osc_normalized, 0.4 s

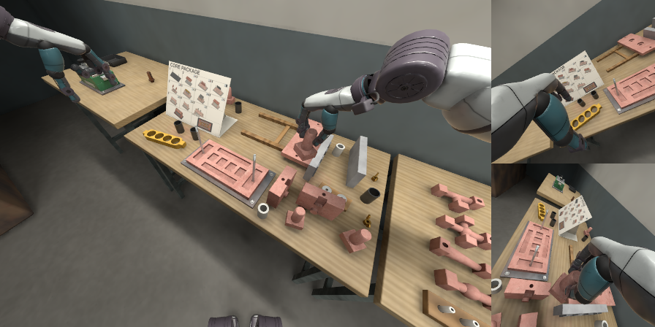R 591 -197 280, 0 -1 -100, 83 55 0, 24, tips 21 31 153, 30 77 155, 6 74 154. L 702 461 375, 0 -1 -100, -87 49 0, 66, tips 22 1 153, 21 -116 155, 8 -55 93. Base. Head 0 51. Camera 209 0 616, 63 0 -78, 0 -100 0

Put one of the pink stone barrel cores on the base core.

[0.000, 0.000, 0.000, 0.000, 0.000, 0.000, 0.84, 0.000, 0.000, 0.000, 0.000, 0.000, 0.000, 0.000, 0.000, 0.000, 0.000, 0.000, 0.000, 0.000, 0.000, 0.000, -0.11, 0.000, 0.000, 0.000, 0.000, 0.000, 0.000, 0.000, 0.000, 0.000, 0.042, 0.257, -0.079, 0.000, 0.000]
